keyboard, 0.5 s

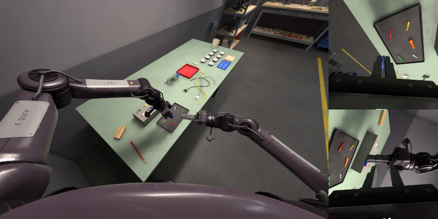R 109 498 341, -88 28 37, -41 -85 -32, 30. L 42 563 392, 48 88 8, -38 13 91, 7. Camera 696, 0 79 62, 100 0 0

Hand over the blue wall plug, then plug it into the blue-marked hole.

R> a40 f15 w7 L> a34 r26 s39 i7 e18 l8 x7
